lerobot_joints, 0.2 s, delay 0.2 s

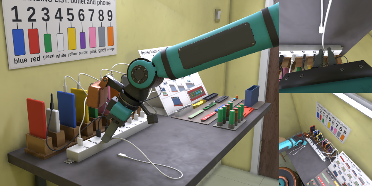R joints -24 -8 120 6 37 -12, 603 262 59, 44 27 -85, -53 85 0, 15. Base. Camera -55 753 384, 71 -67 -23, -69 -73 -1
{"j1.pos": -24.4, "j2.pos": -8.3, "j3.pos": 120.4, "j4.pos": 6.4, "j5.pos": 36.8, "j6.pos": -11.8, "grip.pos": 13, "forward.pos": 0.0, "left.pos": 0.0, "turn_left.pos": 0.0}

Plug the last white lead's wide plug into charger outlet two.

{"j1.pos": -22.8, "j2.pos": -2.3, "j3.pos": 110.4, "j4.pos": 7.0, "j5.pos": 59.7, "j6.pos": -29.6, "grip.pos": 0, "forward.pos": 0.0, "left.pos": -0.1, "turn_left.pos": 0.0}
